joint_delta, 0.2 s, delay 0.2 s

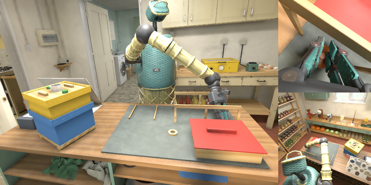R joints 114 -14 54 89 -106 -52 -76, 732 347 48, 58 11 -81, 19 -98 0, 15. Torso joints 609. Base. Camera 1518 -20 497, -94 -10 -34, -8 99 -7

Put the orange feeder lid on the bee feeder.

R533512522547509482518493 B500500500
